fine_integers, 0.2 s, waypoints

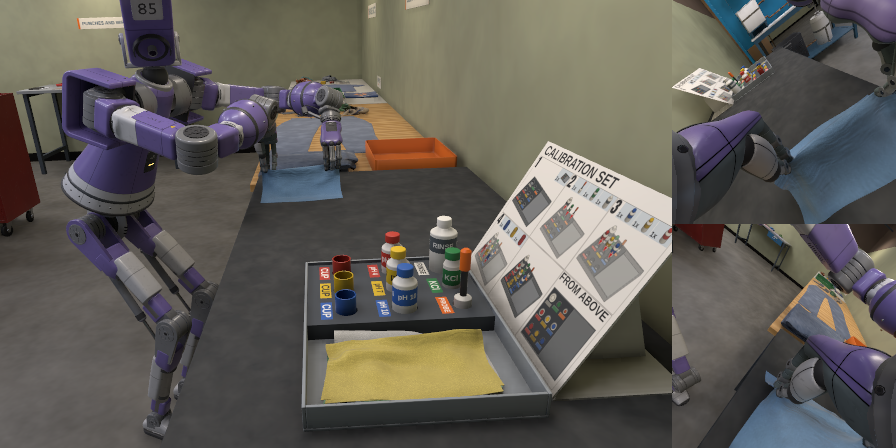R 359 117 90, 0 0 -100, -36 93 0, 0, tips 14 44 124, 22 49 125, 7 54 127, -13 47 121. L 539 200 84, -1 0 -100, -36 93 0, 0, tips 13 -43 124, 22 -51 126, 4 -53 124, -13 -47 122. Base. Camera 1026 -1269 480, -28 89 -36, 96 29 -3
35901,11748,8971,-5800,30874,2,0,1377,4351,12403,2188,4915,12519,669,5420,12670,-1278,4702,12147,53903,20019,8376,5813,-30811,40,0,1266,-4274,12360,2184,-5115,12594,428,-5282,12447,-1287,-4739,12194,0,0,0

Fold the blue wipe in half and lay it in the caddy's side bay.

35902,11747,9172,-5778,30877,-8,0,2078,8346,9906,1806,2515,11159,482,3773,11785,-1266,4651,12124,54000,19987,8876,5845,-30822,40,0,2116,-8234,9905,1804,-2348,11108,489,-4197,11898,-1282,-4766,12185,4,-6,0
